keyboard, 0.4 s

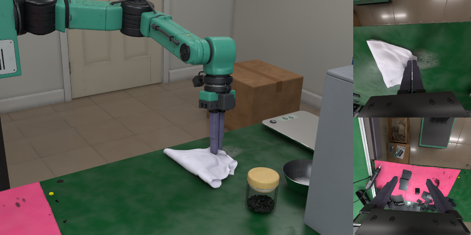R -579 256 678, 0 100 0, 85 0 53, 80. L 104 504 997, 1 98 -20, 81 11 57, 2. Camera 523, 1 39 92, 100 -2 0

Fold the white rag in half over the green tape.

L> d9 s2 k4 e8 j6
